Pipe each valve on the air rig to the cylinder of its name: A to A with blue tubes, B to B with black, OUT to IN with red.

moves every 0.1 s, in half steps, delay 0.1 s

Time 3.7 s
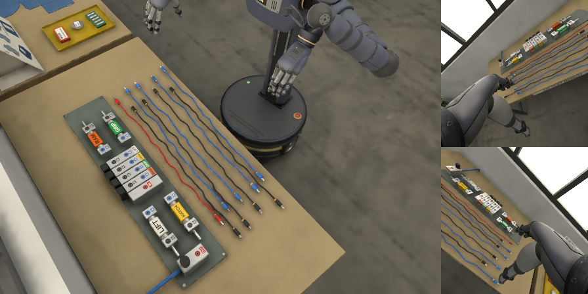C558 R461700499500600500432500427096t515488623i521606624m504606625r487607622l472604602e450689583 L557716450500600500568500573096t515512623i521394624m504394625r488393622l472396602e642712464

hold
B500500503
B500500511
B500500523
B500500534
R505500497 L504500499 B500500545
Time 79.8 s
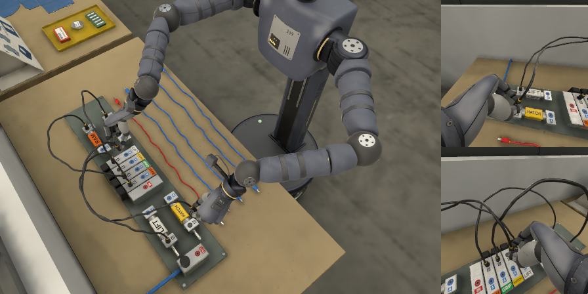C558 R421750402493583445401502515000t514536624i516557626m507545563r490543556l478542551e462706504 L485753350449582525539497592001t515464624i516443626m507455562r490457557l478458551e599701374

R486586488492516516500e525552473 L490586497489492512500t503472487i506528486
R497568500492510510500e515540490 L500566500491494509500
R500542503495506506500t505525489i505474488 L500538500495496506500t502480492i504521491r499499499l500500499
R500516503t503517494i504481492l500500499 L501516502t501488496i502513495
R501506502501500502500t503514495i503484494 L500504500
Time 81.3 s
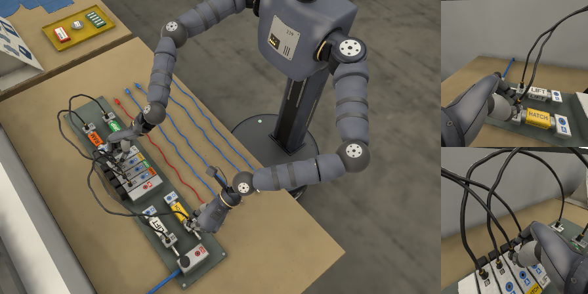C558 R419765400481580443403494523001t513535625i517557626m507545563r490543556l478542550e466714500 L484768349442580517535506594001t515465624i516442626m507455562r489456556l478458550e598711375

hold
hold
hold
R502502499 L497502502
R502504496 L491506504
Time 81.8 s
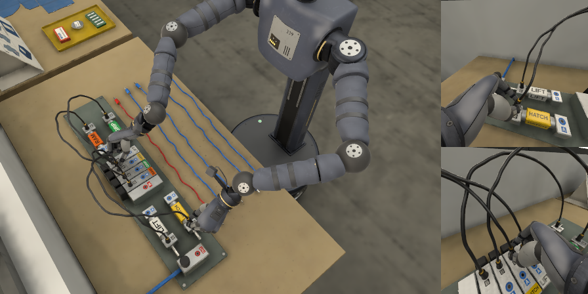C558 R419765400481580443403494523001t513535625i517557626m507545563r490543556l478542550e466714500 L483768349442580517535506594001t515465624i516442626m507455562r489456556l478458550e597711375

R502506496 L486508505
R502506496 L485510503
R502510496 L490512502
R502512499 L497514502
R502512499 L506512498
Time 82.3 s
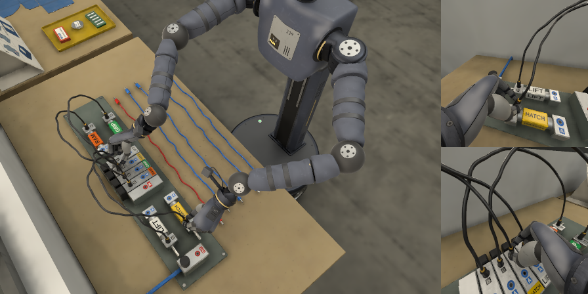C558 R419768399481580442403494523001t513535625i517557626m507545563r490543556l478542550e467716499 L481771350442580517535506593001t515465624i516442626m507455562r489456556l478458550e594713375

R501510502 L512508496
R501508502 L514504495
R500508500 L512506496499498498500t501486495i503515495
Lt501483494i503518493
Rt503518494i502481493l500500501 L504506499t502480492i504520491
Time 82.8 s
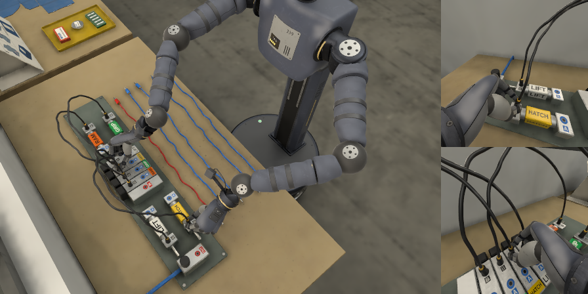C558 R419769399481580442403494523001t513535625i517557626m507545563r490543556l478542550e468717498 L483772350442580516534506594001t515465624i516443626m507455562r489456556l478458550e596714375

R498504501t504521492i503478491 Lt502477491i504523490
Rt504524490i504476489 Lt502475489i502526488
Rt505527489i506473487 Lt502472488i499527486
Rt505530487i506470485
Rt505531486i506469484 Lt504472488
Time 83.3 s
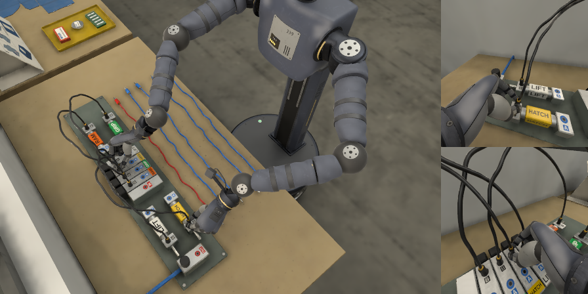C558 R419769399481580442403494523001t513535624i516556626m507545563r490543556l478542551e468717499 L483772350442580516534506594000t514464624i516443626m507455562r489456556l478458550e597714375

hold
R500506500500506500500t505529487i505471485 L503506498t504474488i505526487
R500508500500512500500t505528488i505472486 L502510496
R500510500501516502500 L502512496t504475489i505525488
R500512500501518502500t505527489i504473487 L502514496t503476490i504524489
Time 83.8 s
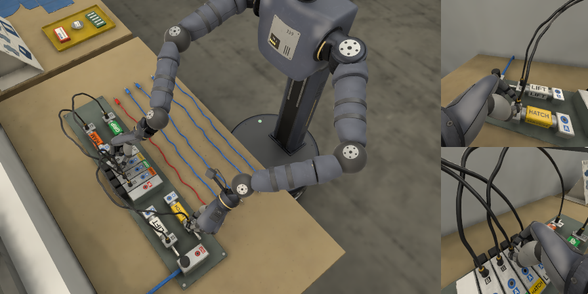C558 R419769400477579444405493530000t513535624i517556626m507545563r490543556l478542551e469717496 L483772349441579516534506594000t515464624i516443625m507455562r489456556l478458550e596714375

R500514500503514500500t505526489 L502514496
R500512500 Lt503477490i504523489
hold
Rt504526490i504474488
hold
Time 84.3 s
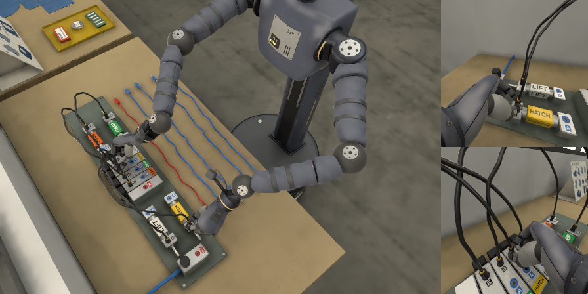C558 R420770400473579446407493535000t514535624i517556626m507545563r490543556l478542551e471718494 L483773349441579516534506594000t517464624i518443626m507455562r489456556l478458550e596715375

hold
hold
R497512500500492500500t505530487i505470485 L502508503499488498500t502473489i504527487
R497510500500486500500t506537481i507463478 L502508506497478500500t503466483i505534481
R498510501502490499500t507538480i508462477 L502506506497482500500t503465482i506535480
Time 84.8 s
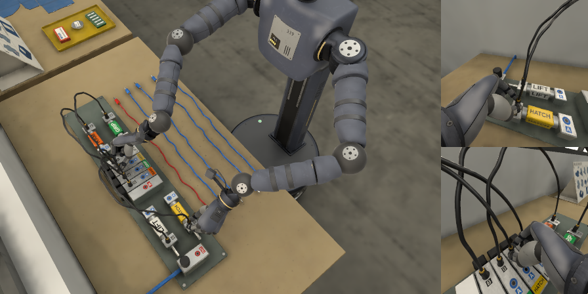C558 R419770400475579444405492531000t513536624i517556626m507545563r490543556l478542551e470718496 L484773349440579511527507596000t516464624i516443625m507455562r489456556l478458550e596717376

R498510501 L501508504t504465481
R500516500501500502500 L501514502499496498500i508536479
R500522500501502502500 L501522502499494498500i507536479
R500530500502504503500t506538480 L501530502497492500500e491512504
R499538498504504502500 L501538502497492500500
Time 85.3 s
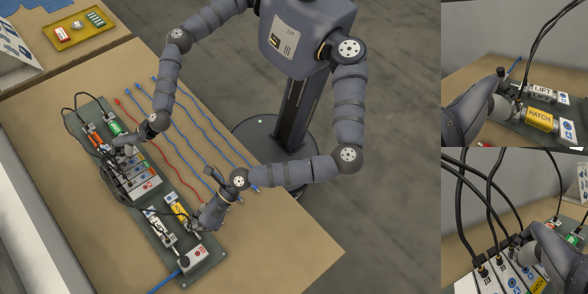C558 R419771400474579444405490531000t514536624i516557626m507545563r490543556l478542551e471719495 L484774350438579505520510597000t516463623i517442625m507455562r489456556l478458550e595719377

R499540498504504502500 L501542502498494497500
R499544498 L500544500499496496500
hold
R498542497
hold
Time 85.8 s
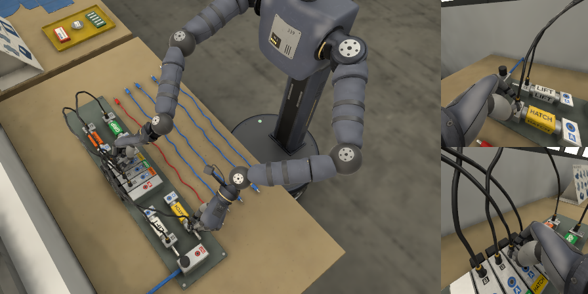C558 R419772400471578445406488532000t517538624i516558626m507545563r490543556l478542551e472720494 L484775350437578501517513598000t518462623i517441626m507455562r489456556l478458550e595720377

hold
hold
R498522497503500493500 L497522500505500494500
R496510498501500492500e494490502 L497512500510500493500
R497500500500500490500 L498500497510500493500
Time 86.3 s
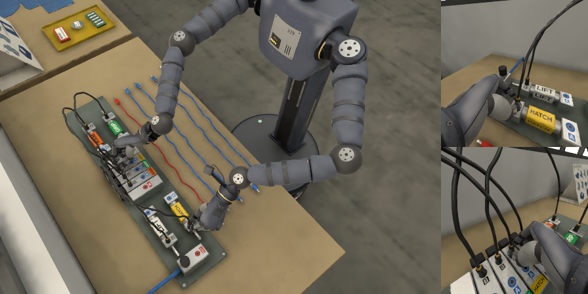C558 R419772400473579445406490532000t516538624i516559626m507545563r490543556l478542551e471719495 L484775350438579503517510598000t517462623i517441626m507455562r489456556l478458550e595720377

R497490500500500490500 L499492498508500494500
R498490501 L500490500
Rt505534483i508462479l501500500 Lt504469485i507535481
Rt505535482i508461478 Lt504468484i507536480
Rt506537480i509459476 Lt505466482i508537478
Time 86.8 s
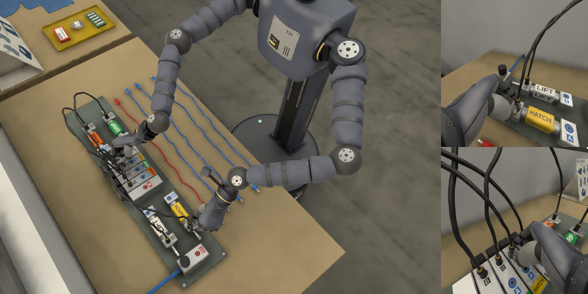C558 R419772400476580445406494532000t514537624i516558626m507545563r490543556l478542551e470718496 L484774349440580506517506598000t516463623i516442626m507455562r489456556l478458550e595718376

Rt506537481i509460477 Lt504473488i506529486
R501496502t504528487i506469484m500500502r500499502l500499501 L503496500t501490497i502510497
R501498502t502509496i502488495m500499504r500499504l501499503 L503498500t500501500i500499500
R501500502t501496500i500503499m500498509r500497507l501498507 L503500500t500502500i500498500
Rt501494500i500505499m500499505r500498508l500498504 Lt500502499i499497499
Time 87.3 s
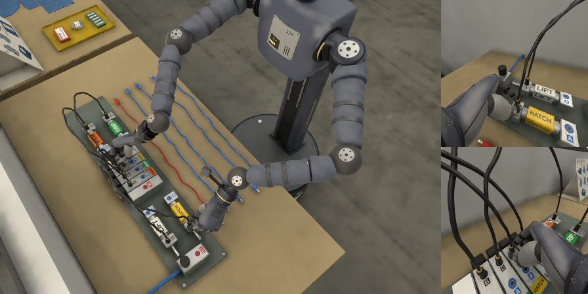C558 R419772400476580445406494532001t514535624i516559626m507544567r490541560l479541554e470718495 L484774349440580506517506598003t515466624i516440626m507455562r489456556l478458550e595718376

Ri499505499m500500503l500499502 L501502502t500502499i499497499
R501496504i499504500m499500502r500500502l500500502 L503500500
R501482512i500503500r500500501 L510486500
R503464522i500503500m500500502 L518466502t500501501m500501505r500502503l501501503
R515442546506498501500t500500501m500500502l500500501 L533442506497502495500t500501501m500501504r501504504l500501503
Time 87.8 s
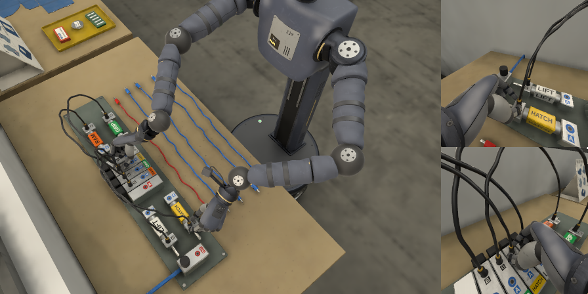C558 R420768401476580445406494532008t515530624i516563625m506543572r490540566l478540558e468716498 L486771349440580505517506598006t515468623i515437625m507455563r489457556l478459551e598716376

R527434569514492502500m500500502e447456571 L542428512493506490500t500501501m500501508r500501504l501502506e541452488
R534442586522486504500t500501500i500499500m500500502e448448583 L547434518490510482500m499500505r501502504l500501503
R538456596528482505500l501499501 L544450525487514475500r500502503l501502503
R540468599533480506500i500498500 L541462527485514472500i500501500m500500502r500501505l501501503
R537476598533478506500 L538466527483514473500m500500502
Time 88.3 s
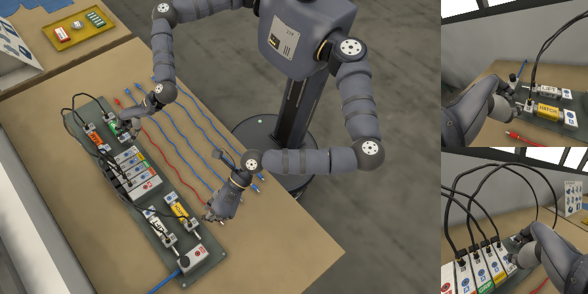C558 R428754424478588458403484518007t515531624i516564625m506543574r490540566l479539560e456705519 L498756354455589501528512595007t515469624i515437625m506456571r490461563l479462557e607705374

R530484591533478506500e479462571 L534474525483516473500m500500502r500499503
R520490584535478505500 L528484522483516473500m500500502l500499501e502474499
R510496576535478505500 L522492517485514472500m500500502e494478499
R501502568533478506500 L515496514483514473500m500500502e487482499
R493510563533480506500 L511506509483514473500
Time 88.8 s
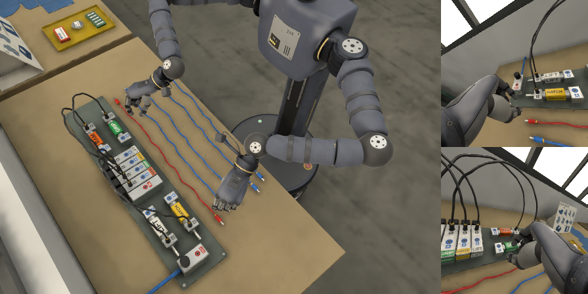C558 R433752446478596481403477493007t515531624i516563625m506544574r490540566l479539560e452696535 L506753359478597491544518588007t515469624i515437625m506457574r490460566l479461559e607700373

R488512555533480506500 L507506507483514473500
R481514550533480506500 L505512504485514472500
R477518548533478506500 L502516503485514472500
R472522544532478507500 L500522500483514473500
R468524542532480507500 L499524498483514473500
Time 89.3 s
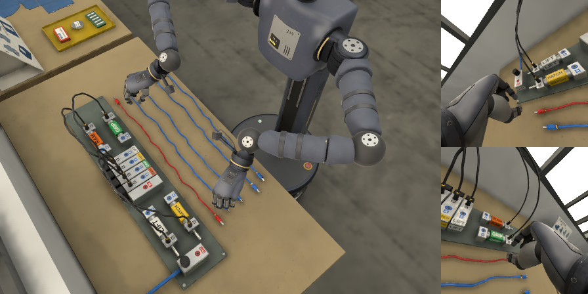C558 R427756460473596506408477467007t515531624i516563625m506544574r490540566l479539560e452694543 L508756359501598478559517579007t515469624i515437625m506457574r490460566l479461559e601698373

R465526537532480507500 L498526497483516473500
R464526535532480507500 L496526498483516473500e465496503
R464528535532478507500 L495528496483514473500e459496504
R462528536532478507500 L495528496483514473500e457498506
R462530536532480507500 L495530496483514473500
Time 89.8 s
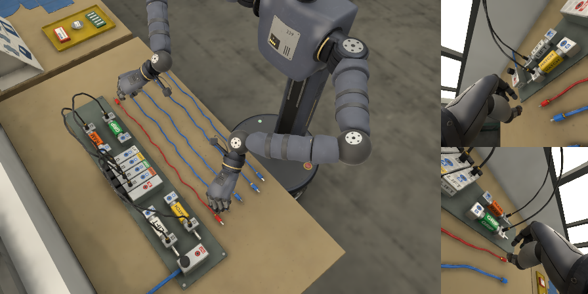C558 R417763471464589528418485444007t515531624i516563625m506544574r490540566l479539560e452694547 L508763358522590462573511567007t515469624i515437625m506457574r490460566l479461559e591698374

R464528535532480507500 L495528496484514474500
R464528533529480506500 L498528497486514476500
R467524530526482506500e500498500 L498526497487512478500
R479518522521488505500 L497518500488508484500
R488510514512492504500 L499510498493506490500
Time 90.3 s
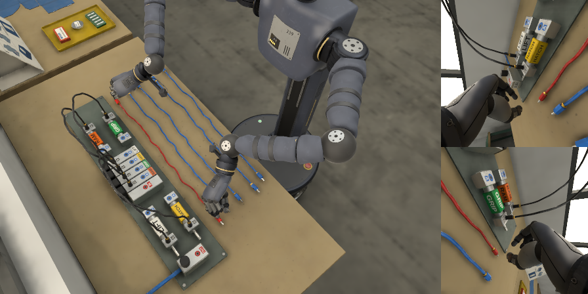C558 R408769479454578543429497430007t515531624i516563625m506544574r490540566l479539560e452693548 L507769356534578448582503558007t515469624i515437625m506457574r490460566l479461559e583699376

R495506506506496501500 L502506499497504495500
hold
hold
hold
R497510502505502504500 L496510505495498496500
R491522504510504510500 L492524510489498491500
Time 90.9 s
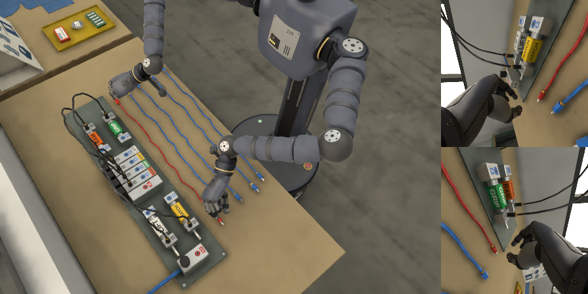C558 R407770480452576544430498428007t515531624i516563625m506544574r490540566l479539560e452694547 L507770356535576446583502556007t515469624i515437625m506457574r490460566l479461559e581700377

R480538507516508516500 L487540516481500487500
R477548509518510519500e502550457 L482548520477500484500e469520515
R481552508517508517500e502554462 L485552518481500487500e442532529
R487550506514504512500 L489548512486498490500
R494540502 L495540506492500496500
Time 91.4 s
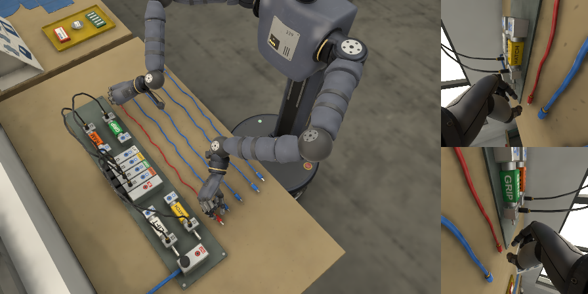C558 R402781483446562557426498433007t515531624i516563625m506544574r490540566l479539560e452705537 L504781360544562435582502557007t515469624i515437625m506457574r490460566l479461559e567708383

R501534502 L502534503
R500522500 L503522500
R500514500 L500512500
R500506500 L500506500
hold
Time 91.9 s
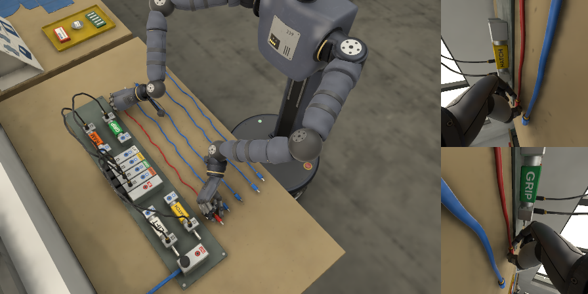C558 R402788483446560559426498433007t514531624i516563625m506544574r490540566l479539560e453708535 L504787360544560433583502556007t514469624i515437625m506457574r490460566l479461559e566712384

L500502500
Li500501500
Rt501503500i500497500 Lt501494499i501506499m500500499r500500499l500500499
Rt501504500i500496500 Lt502488497i502512497m500500497r500500497l500500497
Ri500495500 Lt502485496i502515495l501500497
Rt501505500i501494500 Lm500500497r500500497
Ri501494500 Li502513495m500500497r500500497l501499498
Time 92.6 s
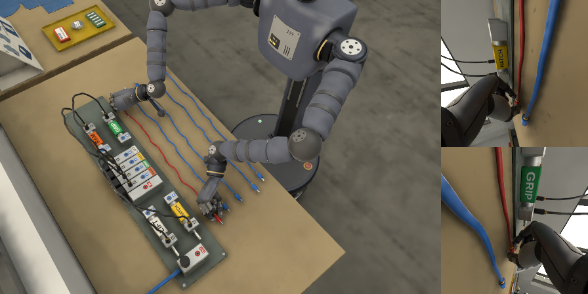C558 R402788483445560558426498433003t514534624i515561626m506544574r490540566l479539560e453709535 L504788360544560433583502556000t515464623i516441625m506457572r490460563l479461557e566712384

Rt501500500i501496499 Lt502488496m500500497l500500498
Rt501506498i501492497m500500499l500500499 Lm500500497r500500497l500500498
Rt502512496i503486495m500500497r500500497l500500498 Lm500500497r500500497l500500498
Rt502517494i503484494l501500497
R500496500i503484494m500500497r500500497 L500496500m500500497r500499498l500499498
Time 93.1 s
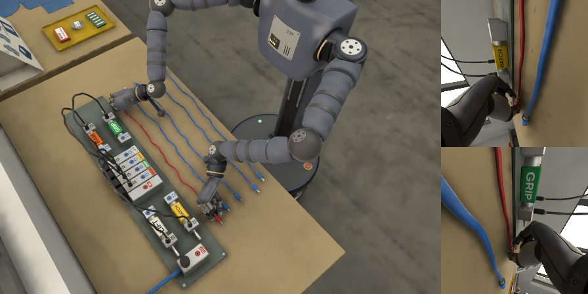C558 R402787483445560558426498433001t515536624i516559626m506544573r490540564l479539558e453708535 L504788360544560433583502556000t515464623i516441625m507456567r490460559l479460553e566712384

R500492500i503483494m500500497r500500497l501501497 L500492500
R500490500t502512496i502485495m500500497r500500497 L500490500t502490497i502511497m500500497r500499498
Rt501508498i500490497m500500497r500500497l500500498 Lt501495499i501506499m500499498l500499499
Rt501506498i500492497m500500497r500500497l500500498 Lt501496499i501505499r499499499
Rm500500497r500501498 Lr499498500
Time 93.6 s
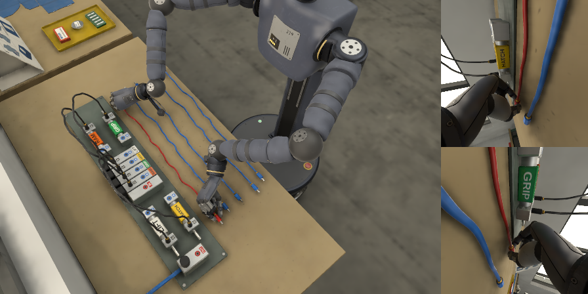C558 R402786483446560558426498433001t515535624i516559626m507544568r490540560l479539554e453708536 L504786360544560434583502556001t515465624i516441625m507456563r490459557l478459551e567711384

R498496501t502509497i502491497m500500497 L500496500t501493498i501506498m500500501l500500501
R498480501496500498500t502514496i502488496r500501499l500501499 L500480500502500503500t501489496i502510496
R503460500491502491500t502515495i502487495m500501498r499501498 L502460499509498506500i502511496m499500500l501500500
R517444496487504482500m500501498l500501499e495458528 L510444498522496507500t501488496i501512496m500500499r500500499l500500499
R529436489486508473500r499501499l500501499 L519436496532492507500i501512496
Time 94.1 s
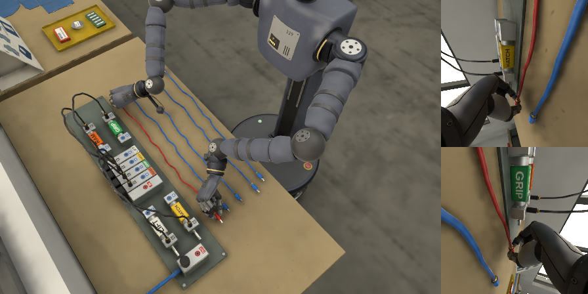C558 R403781483449565556425499434001t515536624i516558625m507545564r490541557l479540552e452703540 L504781360543564437582501557001t515464623i517441625m506455564r490457557l478458552e571706381

R538440485487510465500 L524440496536490506500t501487496i501513495
R542448483489512464500m500500499r500501499l500501499 L527450496538490502500t501488497i502512496
R542454483489512464500r500501499 L525454497537488501500e546466482
R543456482491512463500e500490507 L527456496537488501500t502487496i502513496e542468487
R543458482491512463500t502515495i503485495r500501499e502474499 L527456496537488501500t502488496i502512496
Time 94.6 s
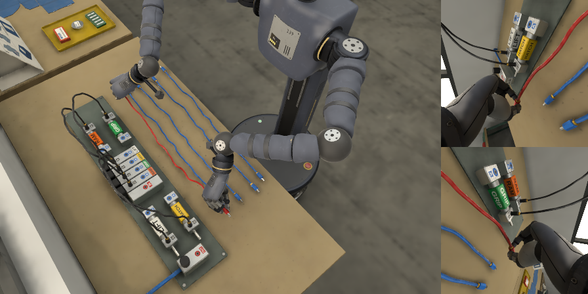C558 R414767479477583552421516440001t515536624i516558625m507545563r490542556l478542551e452695544 L511767360545582466577484562001t514464624i516441625m507455563r490457556l478459551e584697376

R546460482491512463500t501513496i502486496 L528458495537488501500
R547460479490512465500t502515495i503485495 L528462495539488500500
R545460478489512464500t502513496i502486495 L527460493538488502500
R548462474489514464500 L524460493537486504500
R550460467487516465500t502515495i502484494 L526460492537486504500
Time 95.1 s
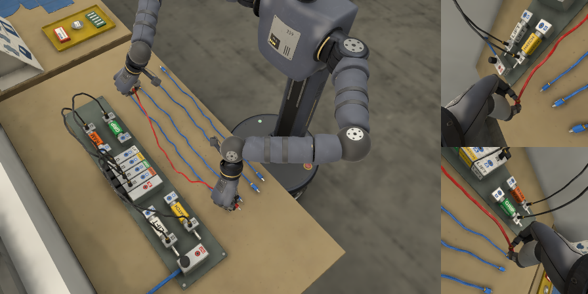C558 R428757473511589544424536446001t515536624i517558626m507545563r490543556l478542551e452691543 L518757360546589501570464561001t515464624i516441625m507455563r490457556l478459551e594694374

R552460459484516467500t501514496i501486495 L526460489536484506500
R554460452484516470500 L524460486534482510500
R559458441480518472500i502486495e501494477 L520458483532482511500
R560458433480522475500e503492476 L518458480529480514500
R559460424478524479500e503496469 L513460476524478517500
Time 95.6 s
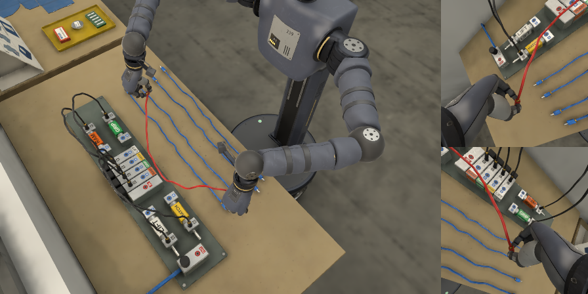C558 R443746459542587526428549451001t515536624i516558626m507545563r490543556l478542551e452689538 L524746358536587535565450558001t515464624i516441625m507455563r490457556l478459551e602694373

R559462417477524484500e503500466 L510462476521478519500
R556464409476524490500e505496462 L504464475518478522500
R552470407475526496500e507494461 L500468473513476522500
R548472405474526498500e509492457 L496472471509474523500
R541474402474528501500e511492450 L490474468504474524500
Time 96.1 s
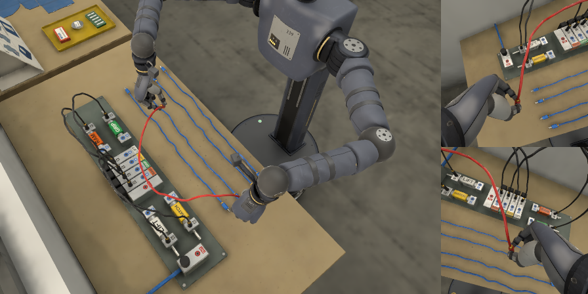C558 R459737435553585496423547457001t515536624i516558626m507545563r490543556l478542551e454688527 L524736352510584554561452563001t515464624i516441625m507455563r490457556l478459551e609694373

R530478400473528504500e514494444 L482480464503474525500
R520484400474528508500t502517494i502483494e517494441 L474484462500474527500
R504494404476528512500t503519492i503480492 L462492460494474526500
R486502410478528518500t503522491i504478490 L451500459488476525500
R462512419482528523500t504524489i505475488 L439510455484476523500t501487496i502514495e479506498
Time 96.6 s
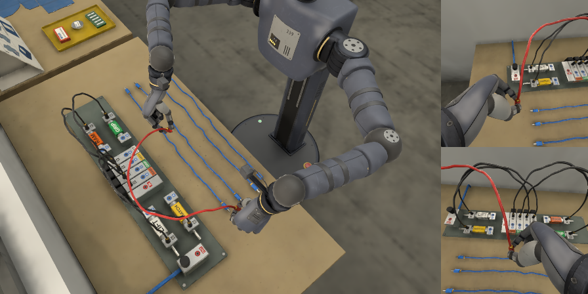C558 R464732407543584465411533469000t515537624i516559626m507545563r490543556l478542551e459687511 L516732342477583552554467577001t515464624i516441625m507455563r490457556l478459551e611696373

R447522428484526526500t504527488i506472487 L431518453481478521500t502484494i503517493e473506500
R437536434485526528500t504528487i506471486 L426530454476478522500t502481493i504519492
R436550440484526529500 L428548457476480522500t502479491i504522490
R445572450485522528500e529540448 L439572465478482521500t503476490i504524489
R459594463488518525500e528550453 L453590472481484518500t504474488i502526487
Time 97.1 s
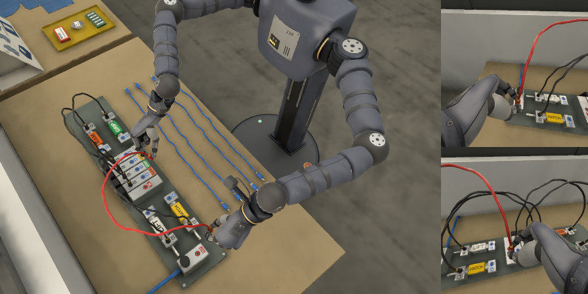C558 R449741388513583446401508488000t515537624i516558626m507545563r490543556l478542551e467694496 L497740329453583530543492590000t513463623i519442625m507455563r490457556l478459551e602701373

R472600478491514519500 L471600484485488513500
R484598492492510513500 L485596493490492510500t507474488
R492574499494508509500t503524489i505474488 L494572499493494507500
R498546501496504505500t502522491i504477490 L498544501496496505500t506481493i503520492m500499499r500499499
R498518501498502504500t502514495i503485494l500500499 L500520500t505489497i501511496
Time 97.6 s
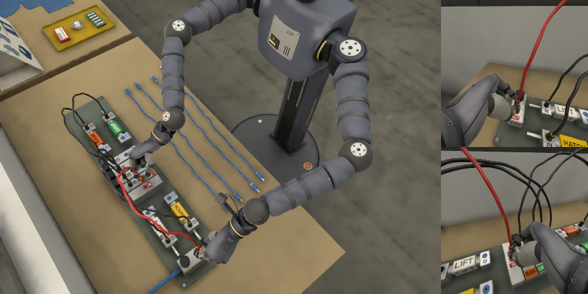C558 R443764383497580440400495498000t515537624i516558626m507545563r490543556l478542551e472707491 L491763325443580517535505594000t513463623i516442625m507455563r490457556l478459551e599711374

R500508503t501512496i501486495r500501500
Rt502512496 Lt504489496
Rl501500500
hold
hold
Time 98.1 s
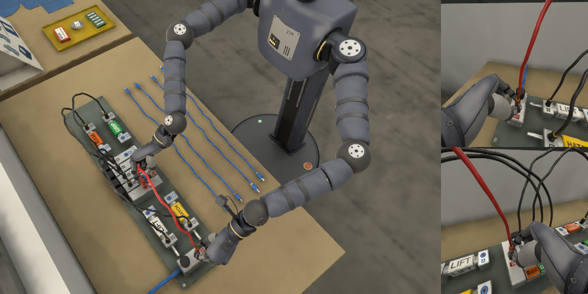C558 R443765383496580440400494498001t515536624i516559626m507545562r490543556l478542550e472708490 L491764325442580517534505594001t516464624i516442625m507455562r490457556l478459551e598711375

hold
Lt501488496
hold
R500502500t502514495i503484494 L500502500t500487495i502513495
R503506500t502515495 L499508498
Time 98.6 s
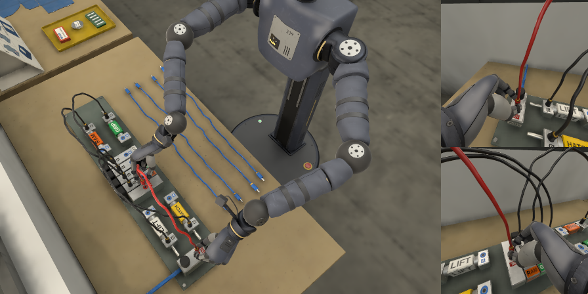C558 R443765383496580440400494498001t515536624i516559626m507545562r490544556l478542550e472708490 L491764325442580517534505594001t516464624i516442625m507455562r490457556l478459551e598711375

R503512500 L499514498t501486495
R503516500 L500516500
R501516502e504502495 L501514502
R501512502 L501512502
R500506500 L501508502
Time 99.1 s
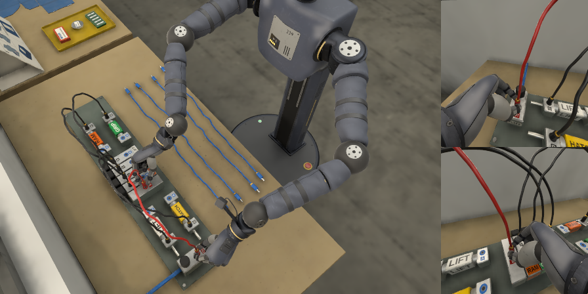C558 R443769383496580440400494498001t515536624i516559626m507545563r490544556l478542550e473709490 L491768325442580517535505594001t515464624i516442625m507454562r490457556l478459551e597713375

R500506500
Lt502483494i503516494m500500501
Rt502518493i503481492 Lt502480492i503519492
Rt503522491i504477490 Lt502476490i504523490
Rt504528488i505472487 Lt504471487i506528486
